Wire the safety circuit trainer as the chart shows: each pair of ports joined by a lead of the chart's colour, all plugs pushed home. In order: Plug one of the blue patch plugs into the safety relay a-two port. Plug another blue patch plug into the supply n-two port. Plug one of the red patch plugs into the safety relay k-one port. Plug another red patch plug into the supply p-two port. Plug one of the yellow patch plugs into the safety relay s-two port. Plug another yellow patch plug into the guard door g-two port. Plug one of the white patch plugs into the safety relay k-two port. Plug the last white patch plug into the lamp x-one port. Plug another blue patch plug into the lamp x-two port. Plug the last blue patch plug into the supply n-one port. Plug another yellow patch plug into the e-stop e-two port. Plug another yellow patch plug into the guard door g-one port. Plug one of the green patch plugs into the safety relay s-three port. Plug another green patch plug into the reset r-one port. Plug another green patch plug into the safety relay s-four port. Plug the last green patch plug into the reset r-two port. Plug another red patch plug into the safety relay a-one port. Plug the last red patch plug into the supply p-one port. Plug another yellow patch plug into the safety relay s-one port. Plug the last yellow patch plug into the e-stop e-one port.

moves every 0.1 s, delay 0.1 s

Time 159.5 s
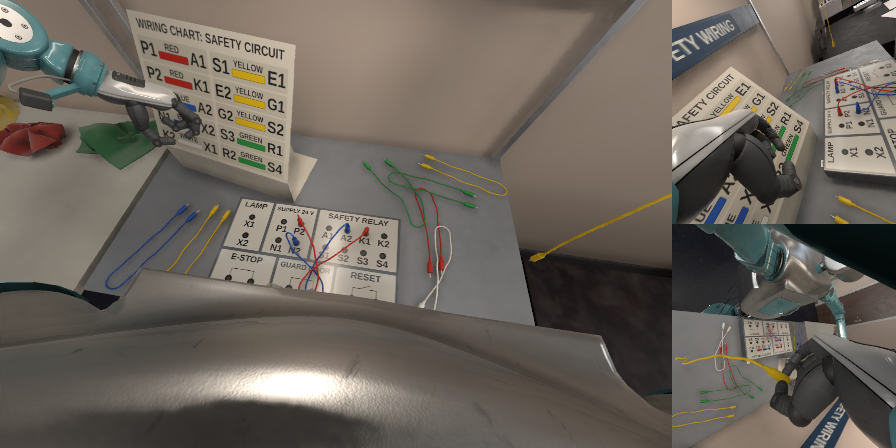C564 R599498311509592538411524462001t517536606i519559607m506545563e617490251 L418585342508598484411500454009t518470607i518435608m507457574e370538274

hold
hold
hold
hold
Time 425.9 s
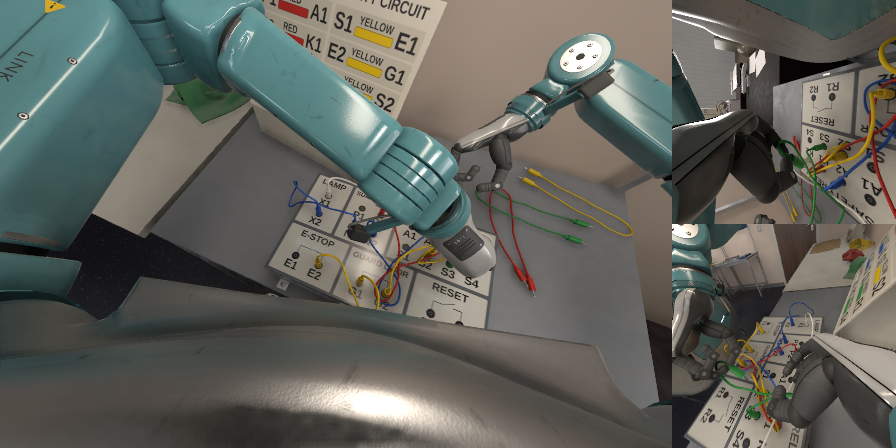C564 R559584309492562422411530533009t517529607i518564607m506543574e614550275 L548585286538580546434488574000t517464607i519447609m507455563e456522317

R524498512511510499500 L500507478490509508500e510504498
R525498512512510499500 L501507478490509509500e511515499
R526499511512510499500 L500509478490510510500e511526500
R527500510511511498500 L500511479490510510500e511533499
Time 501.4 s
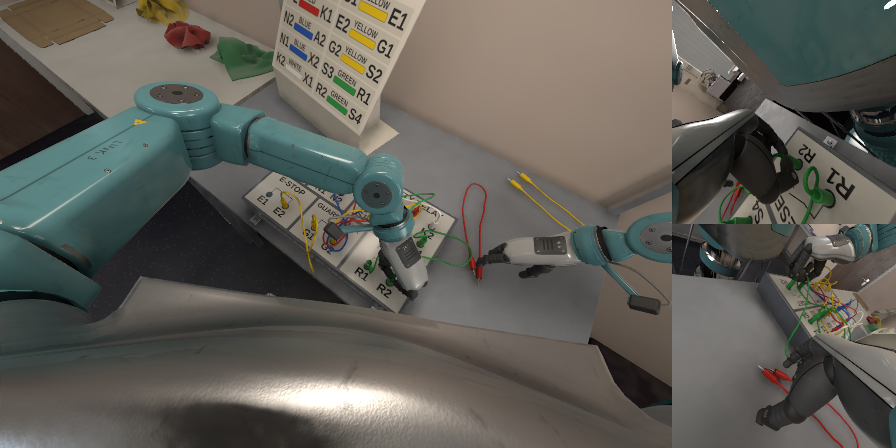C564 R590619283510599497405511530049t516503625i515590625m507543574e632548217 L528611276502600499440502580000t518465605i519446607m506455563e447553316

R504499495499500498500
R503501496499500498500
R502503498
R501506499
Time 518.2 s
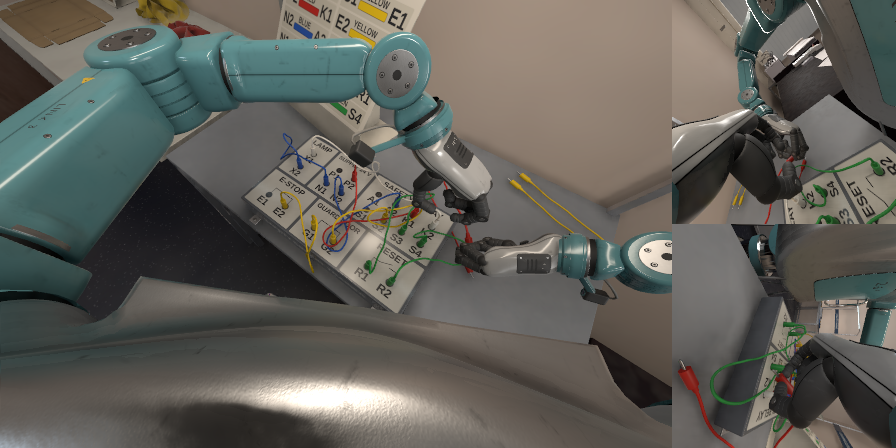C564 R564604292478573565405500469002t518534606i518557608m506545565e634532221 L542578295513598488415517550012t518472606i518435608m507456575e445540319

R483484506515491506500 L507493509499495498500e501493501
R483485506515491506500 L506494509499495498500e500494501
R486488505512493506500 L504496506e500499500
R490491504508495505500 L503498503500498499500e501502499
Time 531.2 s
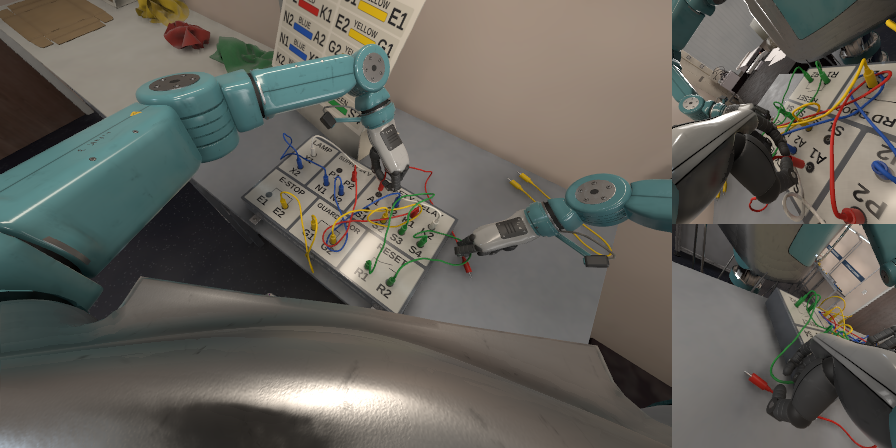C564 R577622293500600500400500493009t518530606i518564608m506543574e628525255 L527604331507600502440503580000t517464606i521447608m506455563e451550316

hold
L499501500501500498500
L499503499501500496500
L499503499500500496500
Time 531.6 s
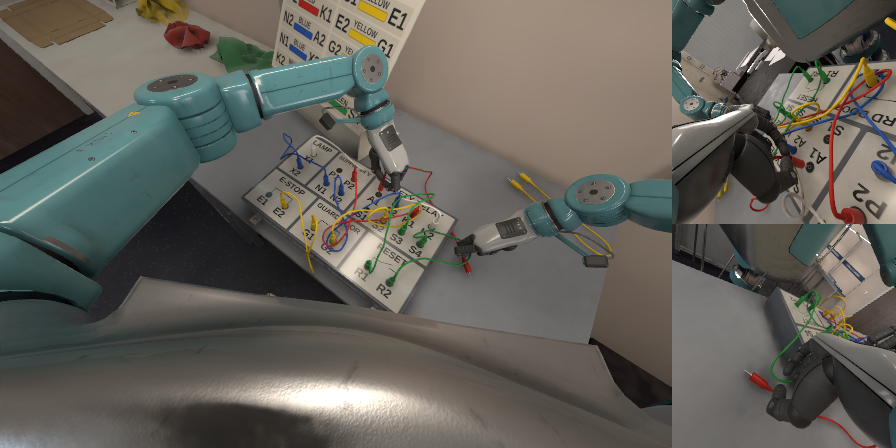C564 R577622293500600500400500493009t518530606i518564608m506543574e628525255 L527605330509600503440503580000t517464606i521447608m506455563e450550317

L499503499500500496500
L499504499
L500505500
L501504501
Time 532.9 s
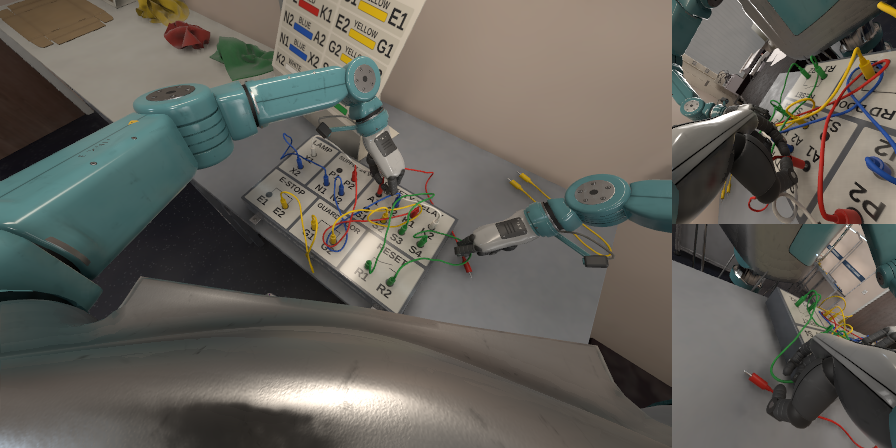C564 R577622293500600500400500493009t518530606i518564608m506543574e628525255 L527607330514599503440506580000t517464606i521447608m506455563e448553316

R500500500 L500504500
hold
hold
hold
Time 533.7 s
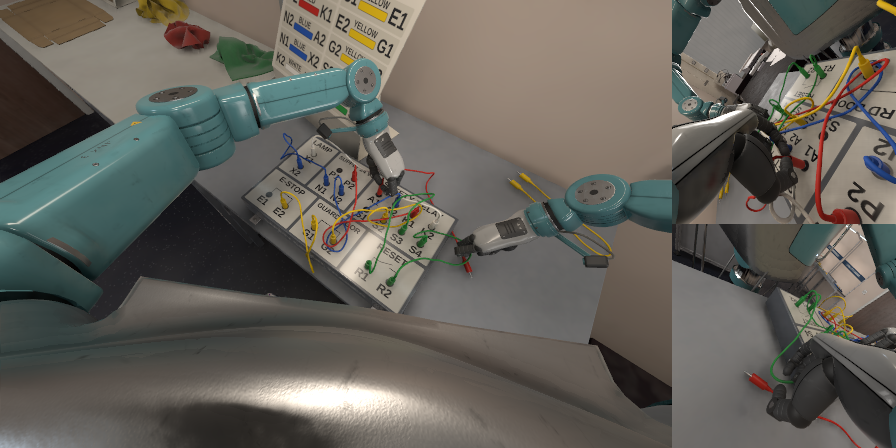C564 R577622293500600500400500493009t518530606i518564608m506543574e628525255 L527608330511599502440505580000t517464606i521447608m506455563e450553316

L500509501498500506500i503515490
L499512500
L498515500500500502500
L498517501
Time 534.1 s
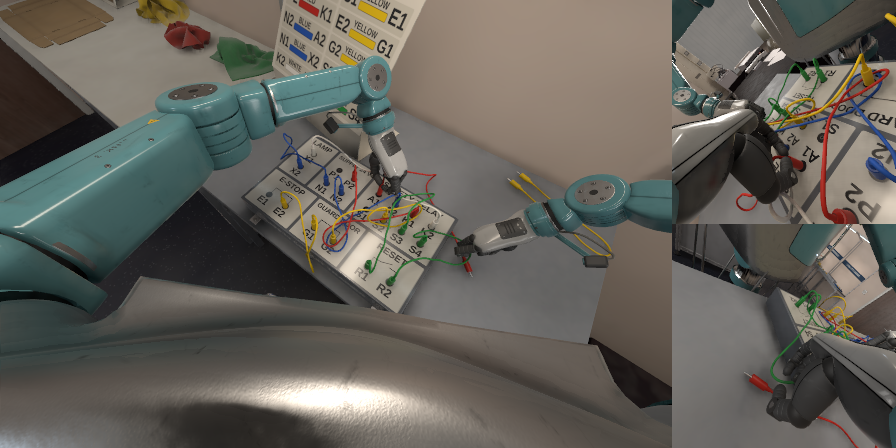C564 R577622293500600500400500493009t518530606i518564608m506543574e628525256 L527609331503600498440503580000t517464606i519447609m506455563e456552315

L499515501
L499515501
hold
hold
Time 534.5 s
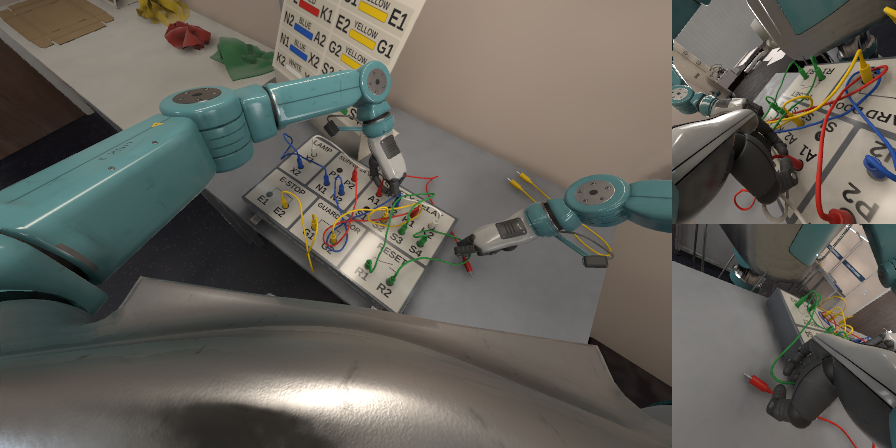C564 R577622293500600500400500493009t518530606i518564608m506543574e628525256 L527611331503600498440503580000t517465606i519447608m506455562e457553315

hold
R501493501 L498507501t502485493i503514492
R502486502 L498502501t501494499i501504497m500500502
R504478501 L499499501t498509502i498486501m500501507
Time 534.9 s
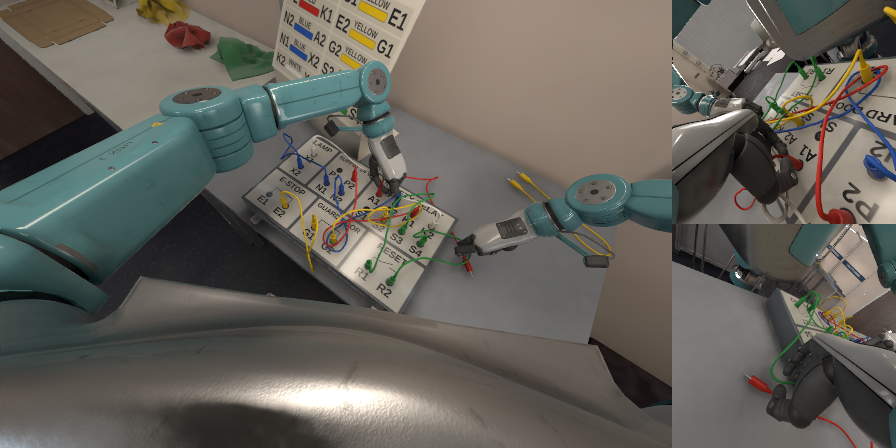C564 R577621293500600500400500493009t518530606i518564608m506543574e628524255 L527611330502600498440503580000t517465606i519447608m506455562e456553315

R504472501 L499495501t497517503i497475501m500503508e500494502
R503474500 L500487500t497522502i496475501m500501510e498490503
R502482500 L500480500t499514500i497479499m500499509e497488504
R502491500 L500476500t501507499i499487498m500498505
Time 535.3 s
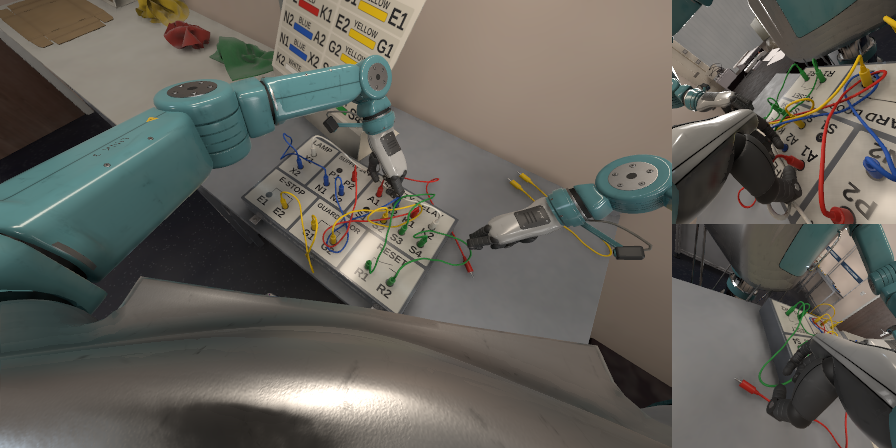C564 R578611293500600501400500493009t518530606i518564608m506543574e630520249 L526608330502600498440502580022t515479609i516426609m506458570e455551315

L500474500i499491499m500499501
L500476500i500501500
L500480500i500506501
L500489500
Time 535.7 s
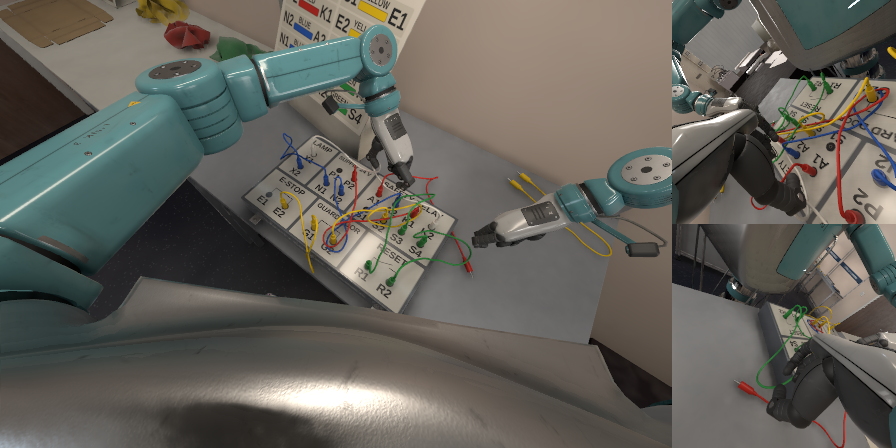C564 R579609293500600500400500493009t518530606i518564608m506543574e630519248 L526598331502600498440502580036t516486608i515414608m506456575e454546317

hold
L500500500
Li500501500
hold
R502500500
R508498497500500499500
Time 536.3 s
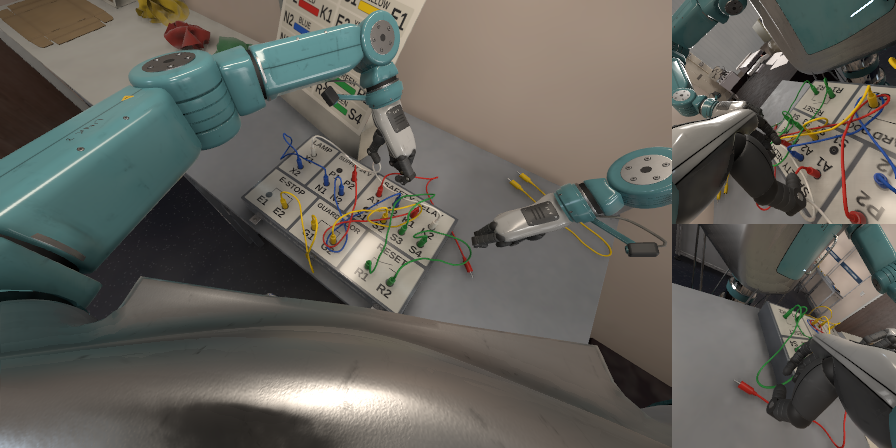C564 R579609293500600500400500493009t518530606i518564608m506543574e630519248 L526595330502600498440502580032t516486608i516421609m506456574e454545317

R515496494500501498500
R520495490500502498500
R524495486500502498500
R524496483499502499500
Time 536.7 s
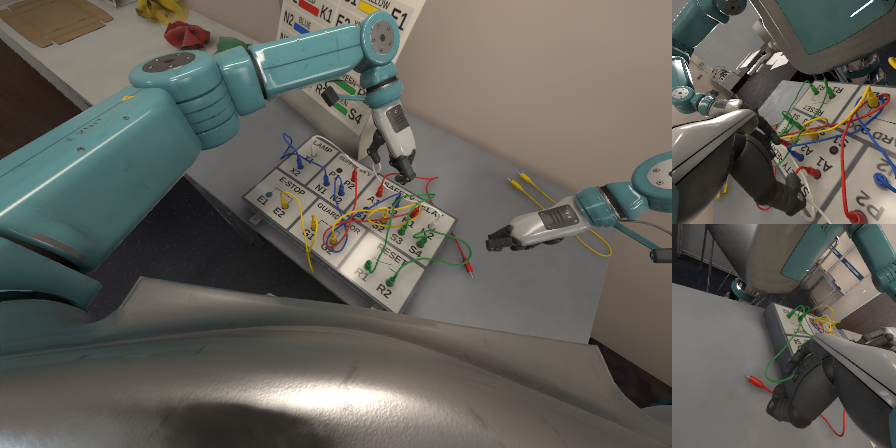C564 R586607290502600501400502495009t518530606i518564608m506543574e632521241 L526595330502600498440502580032t516486608i516421609m506456574e454545317

R521499482
R516503481
R509507483499499500500e498542467
R501510487499498501500e495546478
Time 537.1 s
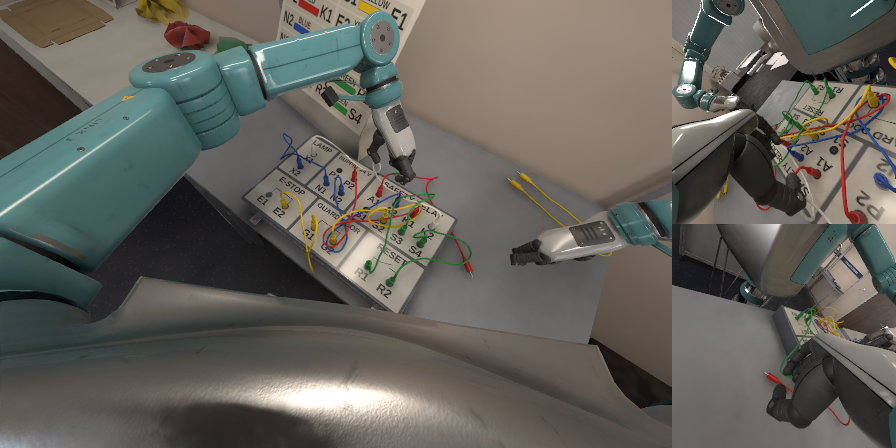C564 R594607282502600500400502496009t518530606i518564608m506543574e634532225 L526595330502600498440502580032t516486608i516421609m506456574e453545317

R494512492499497501500e492547487
R489512497499495501500e490546495
R485510501500495501500e488544502
R484508505501494500500e487539507
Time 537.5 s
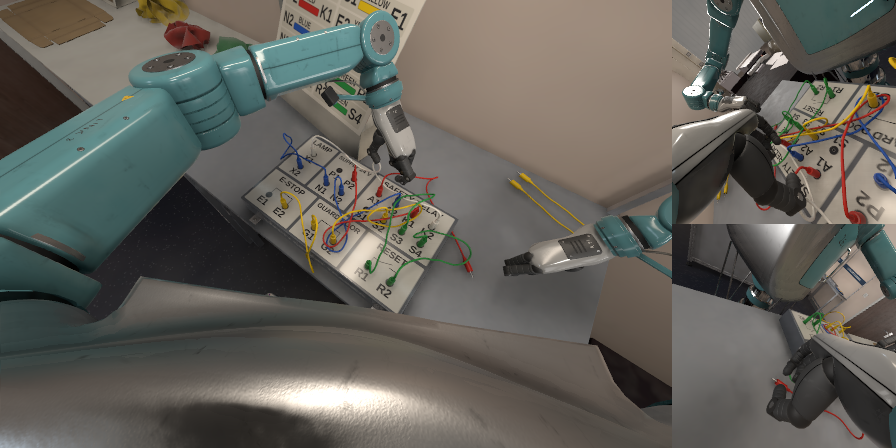C564 R591612280500600499400500491009t518530606i518564608m506543574e631552218 L526595330502600498440502580032t516486608i516421609m506456574e453545317

R485506506500495500500e488532509
R488503506500496500500e490523510
R492502505501497500500e494514507
Re497506503
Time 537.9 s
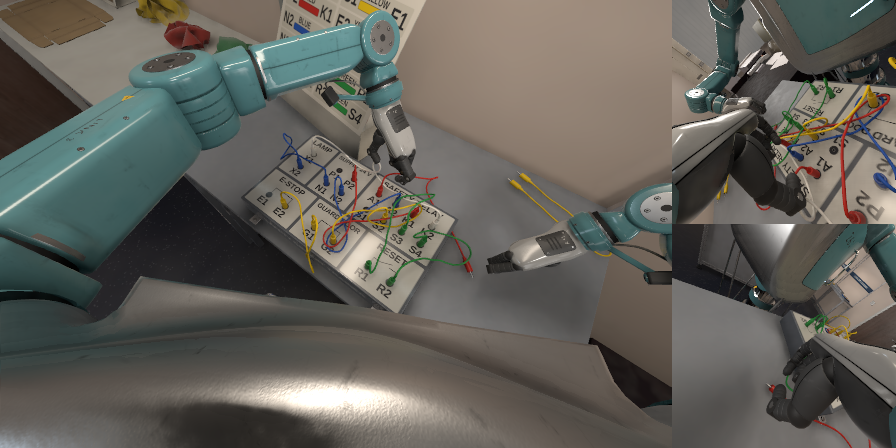C564 R585614282500600500401500484009t518530606i518564608m506543574e626566222 L526595330502600498440502580032t516486608i516421609m506456574e454545317

hold
hold
hold
R500505500
R500510499
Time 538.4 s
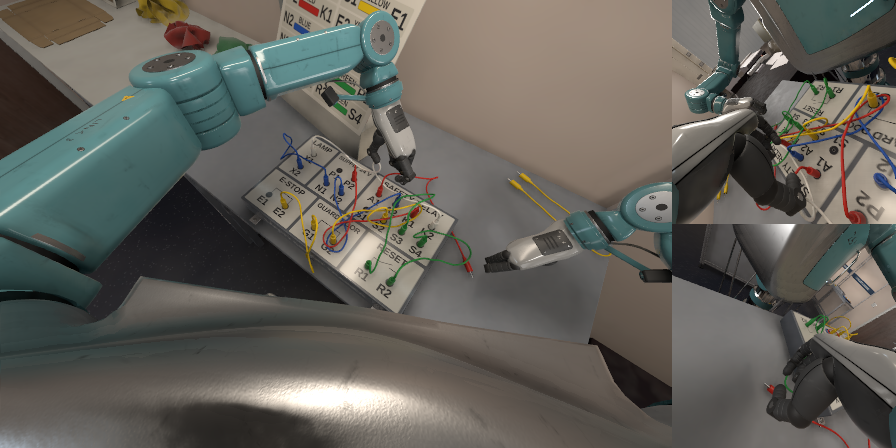C564 R585614283500600500401500483009t518530606i518564608m506543574e625567222 L526595330502600498440502580032t516486608i516421609m506456574e454545317

R499515498
R498518497
R497518495
R495517493
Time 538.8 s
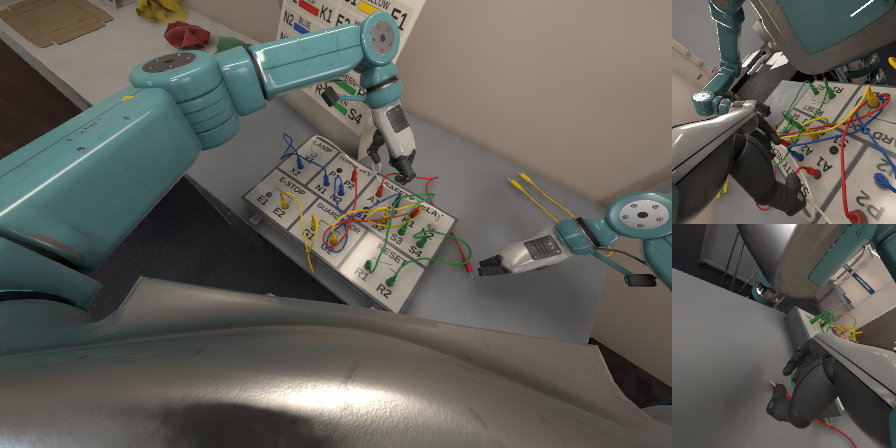C564 R584620282500600500401500483009t518530606i518564608m506543574e624569221 L526595330502600498440502580032t516486608i516421609m506456574e454545317

R493517493
R491517494
R491515499
R491514505
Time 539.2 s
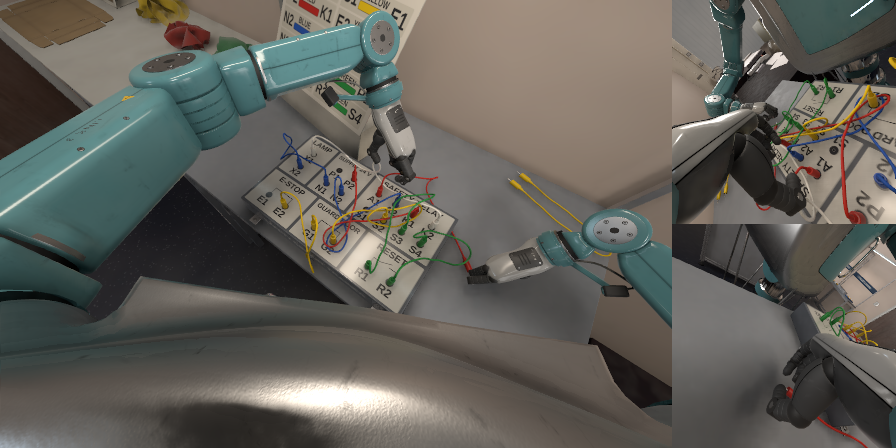C564 R582627279500600500401500483009t518530606i518564608m506543574e622572219 L526595330502600498440502580032t516486608i516421609m506456574e454545317

R493511511
R494507515
R497503515
R498501512
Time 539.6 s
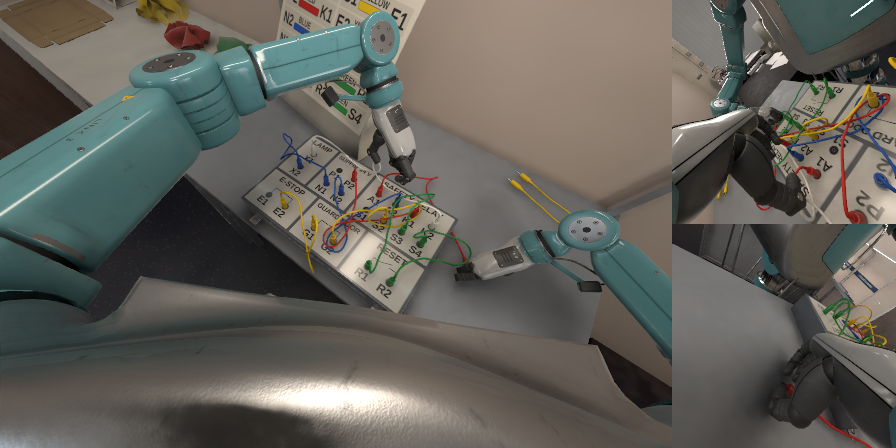C564 R578632283500600500401500483009t518530606i518564608m506543574e619577223 L526595330502600498440502580032t516486608i516421609m506456574e454545317

R498501509
R499501507
hold
hold
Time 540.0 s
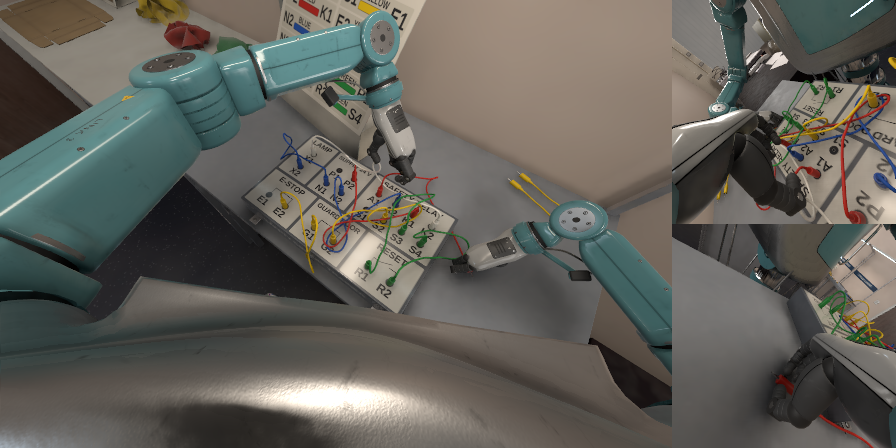C564 R578633287500600500401500483009t518530606i518564608m506543574e617579227 L526595330502600498440502580032t516486608i516421609m506456574e454545317

hold
Rt500505500i501495500 L498497501500497500500t501494498i501506499
R500501500 L497494502500493500500t501489498i501511499
Ri501495500 L495492504500489500500t501489498i501511499
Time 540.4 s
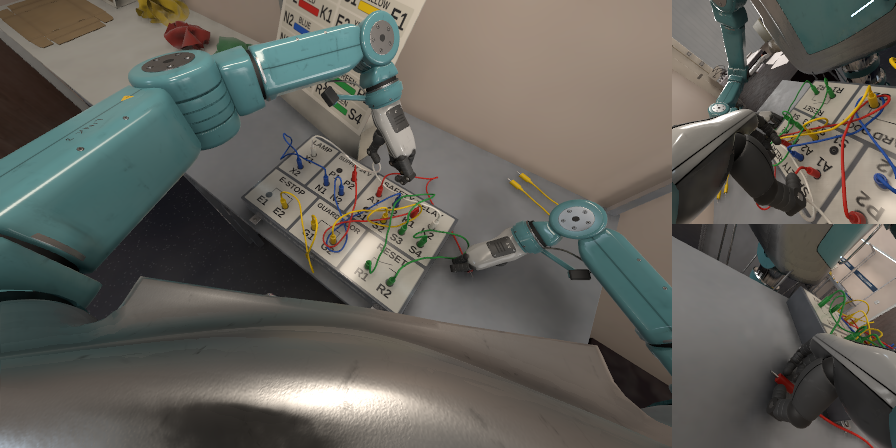C564 R578633287500600500401500483008t518531606i518563608m506543574e617580227 L526594331502600498439502579031t516485608i516422608m506456574e453545317

Ri500495500 L494492504500487499500t501491500i501505500
Rt500498500i500499500 L493491504500486499500t500496500i500502500e478494504
Rt500501499i500496499m500500499 L492491505500485500500t499504500i500502499m500500499
R502498500t501505497i501494497m500500497 L492491505500485500500t499506500i500502500m499500500
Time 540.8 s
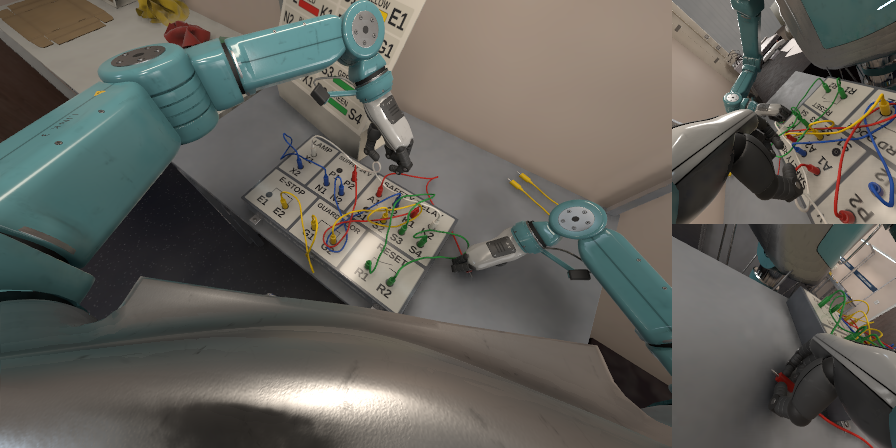C564 R578633287500600500401500483002t518533606i518559608m506543574e617580227 L524591332503600499425503566014t517473607i517431608m506456574e444543319

R505495500t501507497i501493497 L492491505500485500500t501500500i500503500m499500500
R512492499t501507497m500500497 L493491505500485500500t501497500m500500501
R519490498i501493497m500500497 L492491505501485500500t501496500
R526484499m500500497 L492491505501486500500t500499499i500502499m501500500
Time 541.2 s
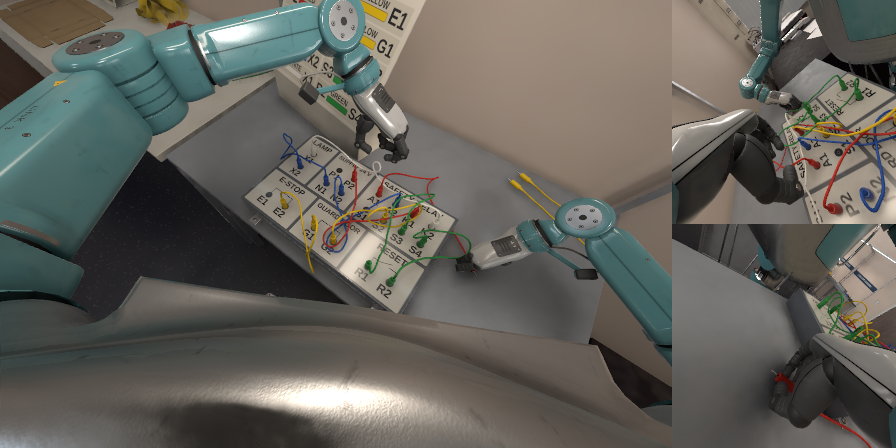C564 R580631287500600501401500483001t518534606i519557607m506543571e619578227 L520587334502600500412502548015t517475607i517434608m506456574e436541319

R529477502499500500500m500500497 L492491505500486499500t500497499i501504499m500500498
R526469507m500500497 L492491506500485500500t499500500i500501500m500500499e482489498
R520464513501501500500 L492491506501485500500t500498499i500502499e483487498
R511467518505502501500m500500497 L492491505501485500500t500499501i499498501m500500501
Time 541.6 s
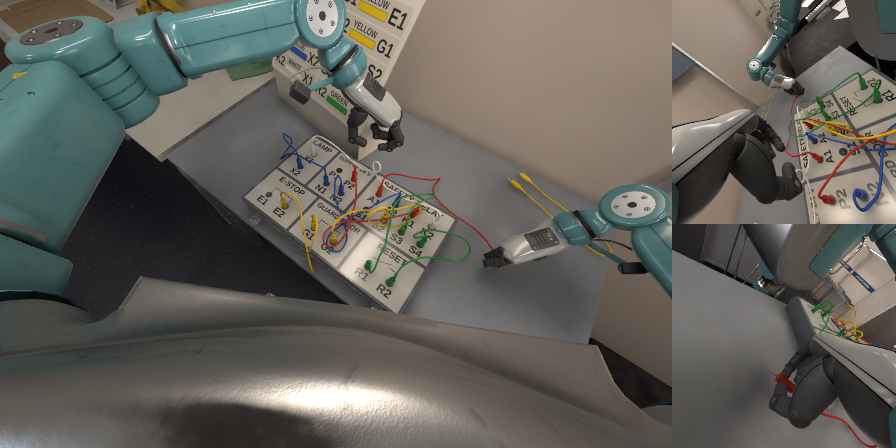C564 R591621288500600500401500483001t518534606i518557608m507543567e623571227 L517583337502600501404502528011t517472606i518437607m506457573e428537319

R501472523509504501500 L491491505500485500500
R490473529513505502500 L491491505500485500500i500498501
R481473534517506502500m500501498 L492491505501486500500
R474475534518506502500 L492492505501486500500
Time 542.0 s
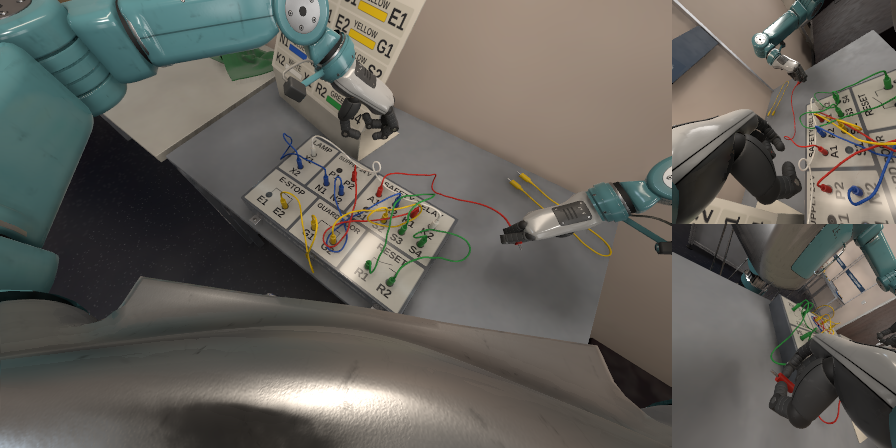C564 R592608298498599512401500488001t518534606i518557608m507543564e624569230 L513579339502600502400502505011t517471607i517435608m506457574e421533317

R469477533518506501500 L491491506500485500500
R466480531517507501500 L491491506500485500500
R464482530517507501500 L491491505501485501500e490486496
R462484529518506500500 L492492505501485501500e494485497
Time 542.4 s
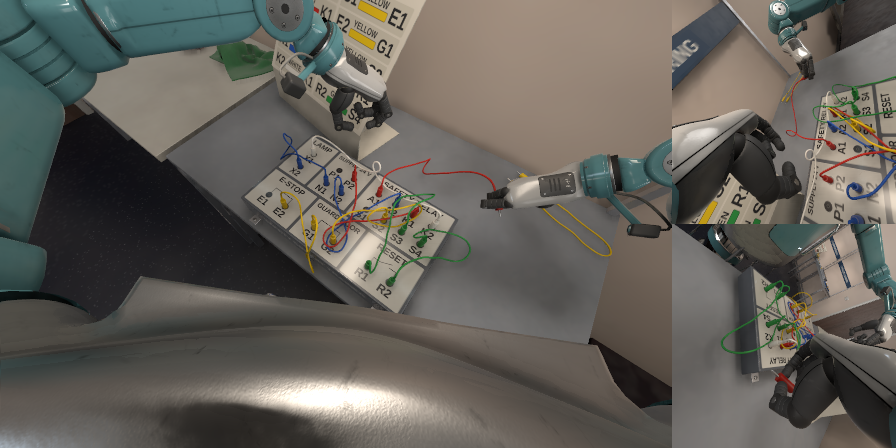C564 R580598314499593537400500498001t518534606i518557608m507544563e621573235 L509575341501600504401502484011t517471607i518434608m506457574e416528316

R460485528518506500500 L492491505500485500500
R459486527518506500500e478522517 L491491505500485500500
R458487526518506499500e474523519 L491491505500485500500
R458488525518506498500e470523520 L491492505500485501500
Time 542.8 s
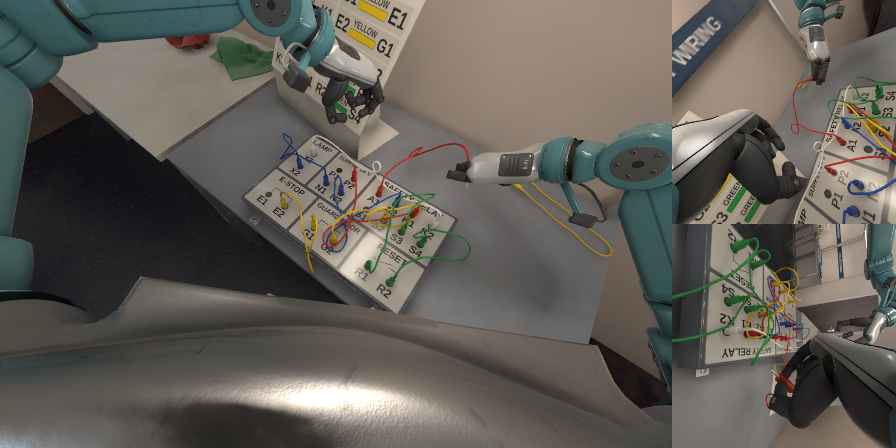C564 R563591327504580559400500507001t518534606i518557608m507544563e614581242 L506571343500600504407501462011t517471607i518434608m506457574e413523314

R457489525518506498500 L491492505501486501500
R456489524518507498500 L492491506501486500500
R455490523518507497500 L492492505500485500500
R455490522518506496500 L491492505500485501500
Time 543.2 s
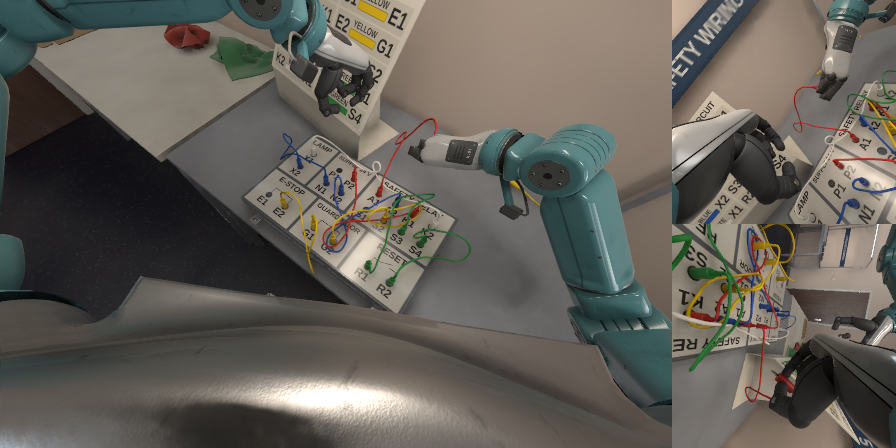C564 R545585338513562577401500516001t518534606i518557608m507544563e600590252 L502568346498600505418501443011t517471607i518434608m506457574e412519313

R455491522518506496500e450519513 L491492505500485501500
R454492521517506496500e447517509 L491492505500485501500
R453493519517506495500e453510510 L491493505500485501500
R452493517517507495500e465502514 L491492505501485501500
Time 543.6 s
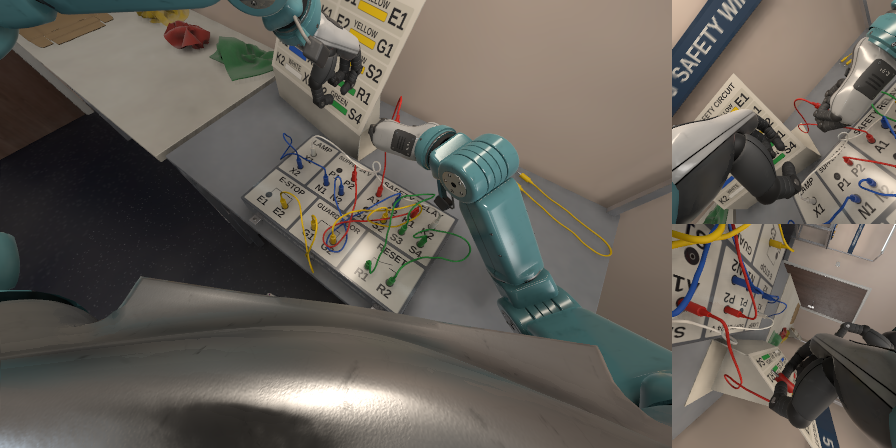C564 R527580348523540589403500525001t518534606i518557608m507544563e580598258 L498565348496600504433500426011t517471607i518434608m506457574e411516313

R452494515517507495500e466499514 L491493505501486501500
R450494510517506494500 L491494505500487500500
R451495505516505493500e457501503 L492496505500487500500
R463497496512504494500e473499503 L493498504500490501500
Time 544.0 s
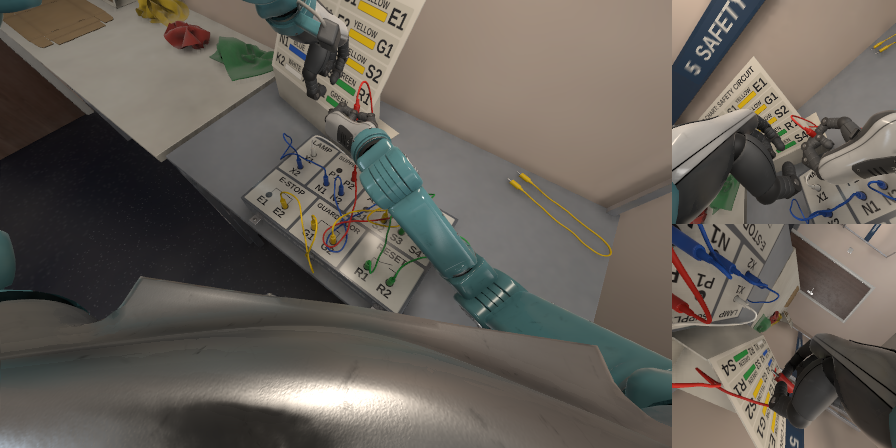C564 R507575355534515593406499535001t518534606i518557608m507544563e562598263 L494562350495600503450500414011t517471607i518434608m506457574e412513312

R478498491509503496500e491498503 L496500503500493501500
R491500492e501498504
R497501496e504498505 L499500500500498500500
Re503499503 L499500500
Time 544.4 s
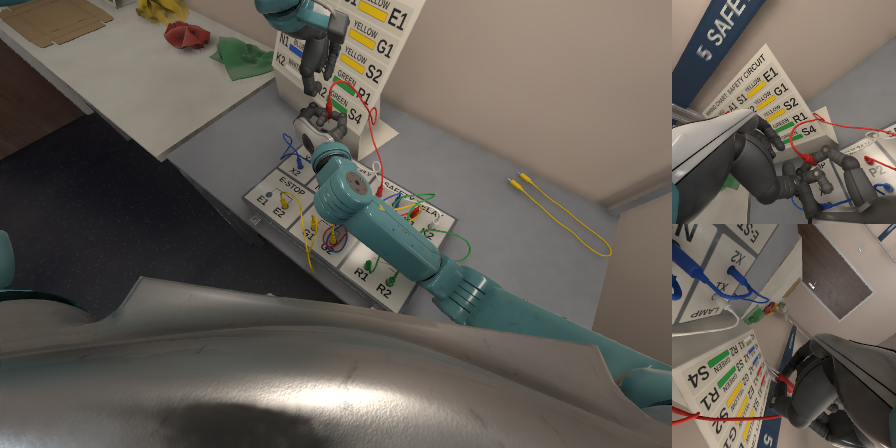C564 R496573353539501592408500539001t518534606i518557608m507544563e556598265 L492561351494600503460500408011t517471607i518434608m506457574e413512312

hold
hold
L501502500500498500500
L501505500500495501500
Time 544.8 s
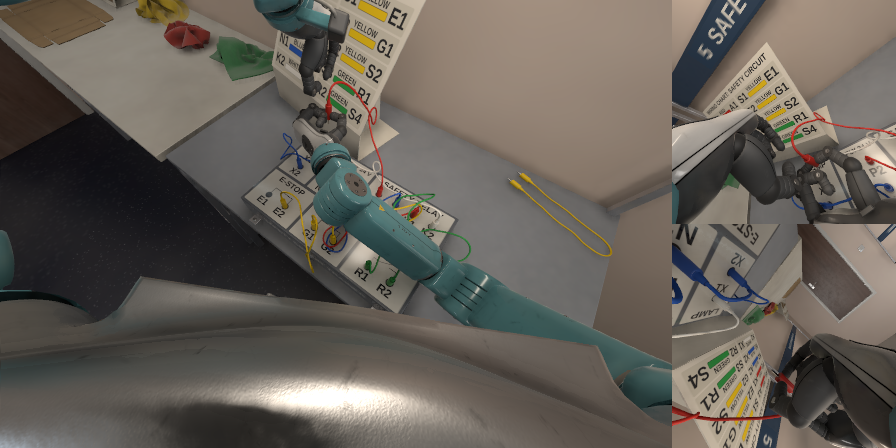C564 R496573352539501592408500539001t518534606i518557608m507544563e557597265 L492561351494600503461500408011t517471607i518434608m506457574e413512312

L501506500499493501500
L502506499499492501500
L503506499499492501500
L503507500499492501500
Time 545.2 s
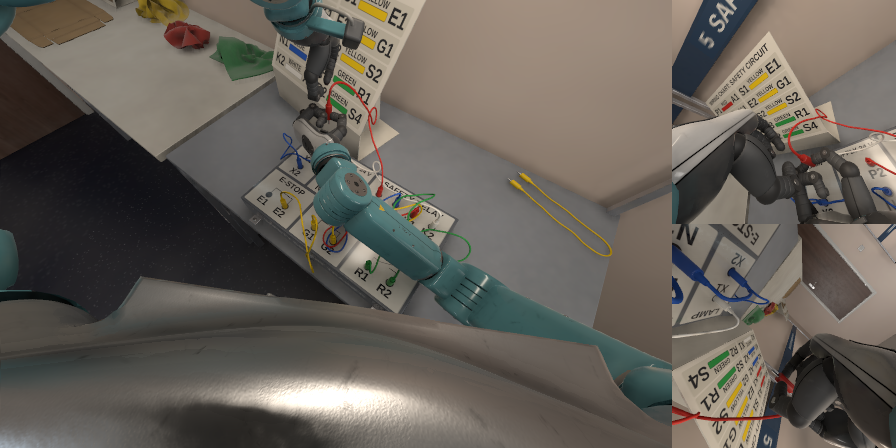C564 R496574352539501592408500539001t518534606i518557608m507544563e557597265 L492564351493600501471499404011t517471607i518434608m506457574e416512313

L503507500499492501500e512498503
L503506499499492501500e511496502
L504506499499493501500
L503508499499495501500
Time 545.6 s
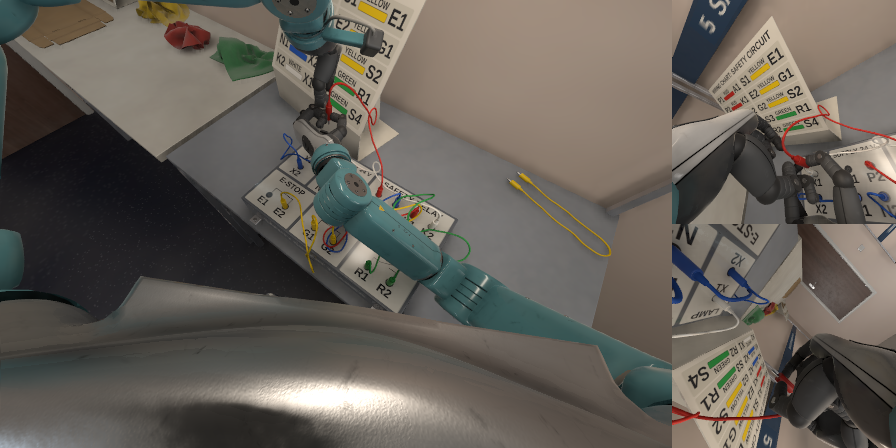C564 R496574352539501592408500539001t518534606i518557608m507544563e557597265 L494567351491600498482497402011t517471607i518434608m506457574e420512315

L503508500
R500499500501500500500 L501508500
hold
hold
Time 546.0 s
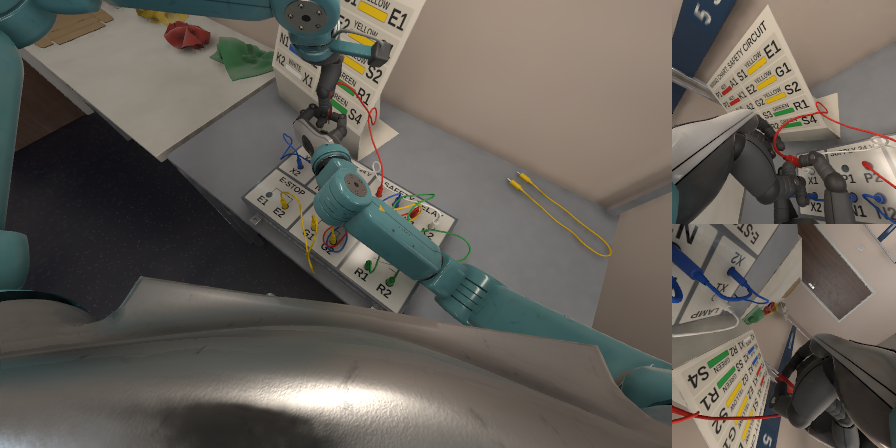C564 R496574352539500592408499539001t518534606i518557608m507544563e557597265 L495570351491600497485496401011t517471607i518434608m506457574e423513315

L501500500
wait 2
Lt500497500i500503500
Lt500495500i500505500
Li500505500
Li501505500
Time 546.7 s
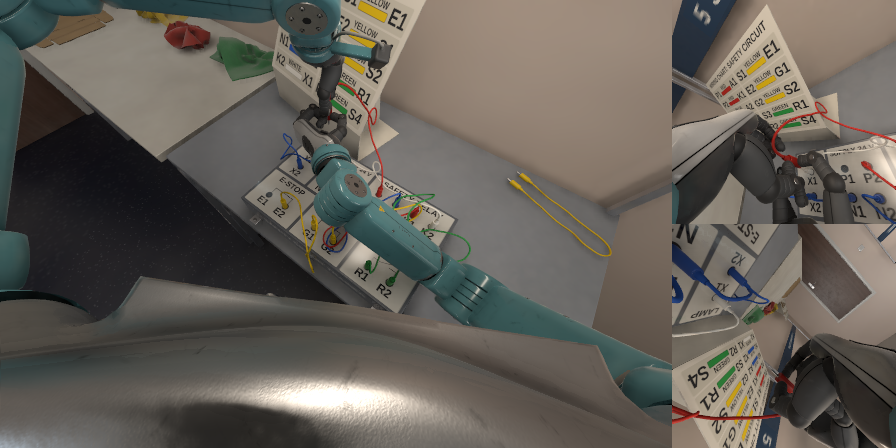C564 R496574352539500592408499539001t518534606i518557608m507544563e557597265 L495570351491600497485496401008t517469607i518437608m506457574e423514316

Li501506500
Lt501499500i501506500
Lt500498500i500506500
Lt500497499i500506499
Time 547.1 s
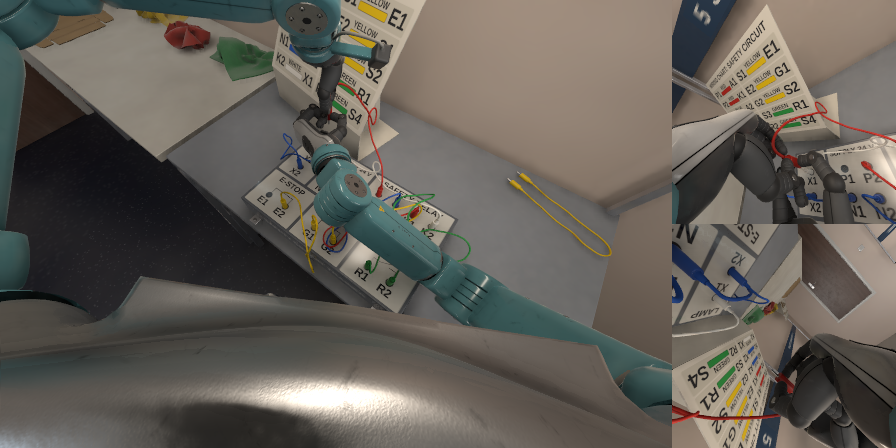C564 R496574352539500592408499539001t518534606i518557608m507544563e557597265 L495570351491600497485496401001t517466607i519443608m506457574e423514316

Lt500497499
Lt500501499i500502499
Lt500497498i501505497m500500499
Lt501492496i502509495m500500497
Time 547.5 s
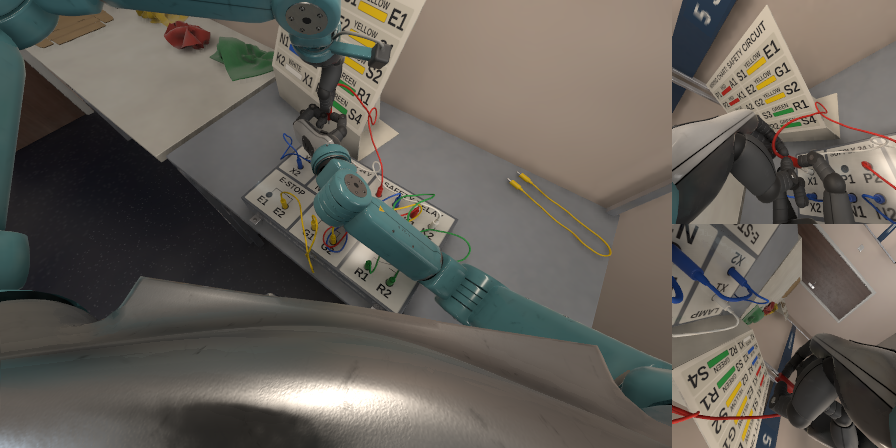C564 R496574352539500592408499539001t518534606i518557608m507544563e557597265 L495570351491600497485496401000t517465607i519446609m506457574e423514316

Lt501489494i502511493
Lt501490495m500500497
Lm500500497
Lt501490495m500500497
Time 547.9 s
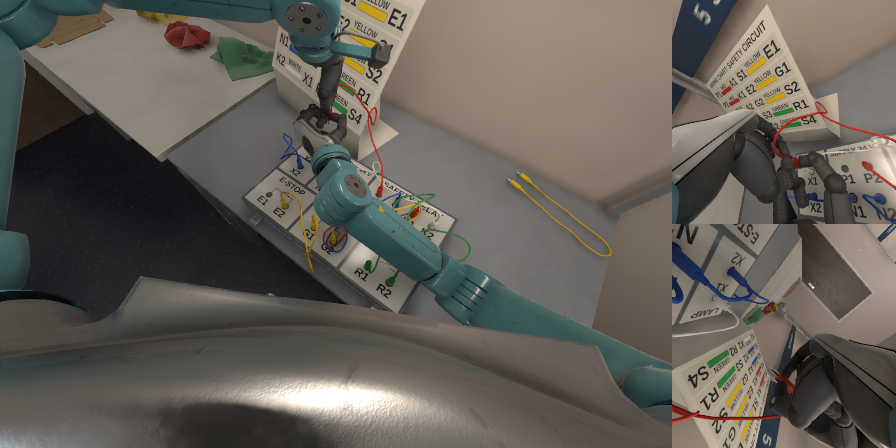C564 R496574352539500592408499539001t518534606i518557608m507544563e557598265 L495570351491600498485496401000t518464606i520447609m506457571e423514316

Lm500500497
Lm500500497
hold
Rt500505498i501495497 Lm500500497
